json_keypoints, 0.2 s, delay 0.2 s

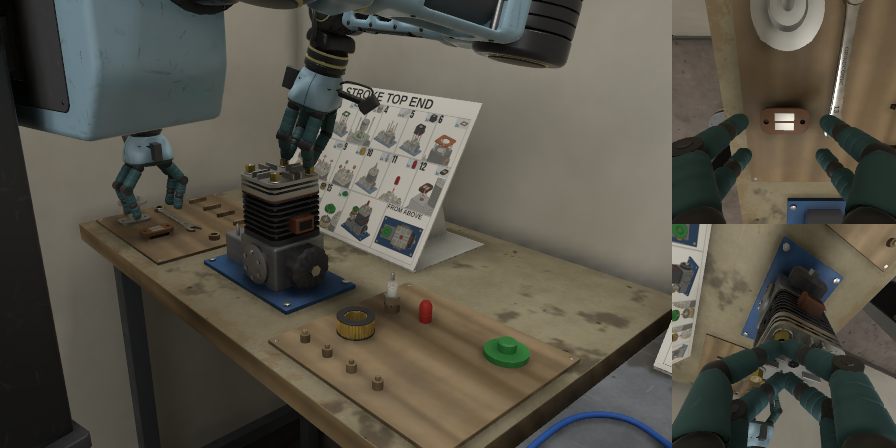R 388 22 198, -9 29 -95, -95 -30 -1, 0, tips 18 -8 128, 19 5 128, -19 4 130, -19 -4 130. L 358 360 63, 0 0 -100, 98 -21 0, 64, tips 18 40 131, 19 -40 131, -19 -40 131, -19 40 131. Base. Camera -278 -561 412, 74 57 -34, 61 -79 0
{"right": {"points": [398.5, -12.9, 312.7, 397.5, 25.3, 198.5, 378.4, 19.2, 198.4], "thumb": [18.3, -8.1, 127.6], "index": [18.6, 4.9, 128.1], "middle": [-18.6, 4.3, 130.3], "ring": [-18.6, -4.5, 130.2]}, "left": {"points": [358.3, 360.6, 182.6, 399.5, 351.6, 62.6, 317.5, 368.9, 62.5], "thumb": [18.3, 40.1, 131.3], "index": [18.6, -39.9, 131.3], "middle": [-18.6, -39.9, 130.8], "ring": [-18.6, 39.8, 130.9]}, "base": [0.0, 0.0, 0.000]}

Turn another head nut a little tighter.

{"right": {"points": [390.5, -14.1, 309.0, 406.8, 20.8, 194.9, 387.1, 24.3, 194.9], "thumb": [18.9, 19.5, 108.2], "index": [18.6, -35.1, 89.1], "middle": [-18.6, -38.8, 83.9], "ring": [-18.6, 38.6, 83.9]}, "left": {"points": [359.1, 360.4, 182.5, 400.3, 351.4, 62.6, 318.0, 368.8, 62.5], "thumb": [18.4, 39.7, 131.1], "index": [18.6, -39.7, 131.3], "middle": [-18.6, -40.4, 130.7], "ring": [-18.6, 40.2, 130.9]}, "base": [0.1, -0.1, 0.000]}
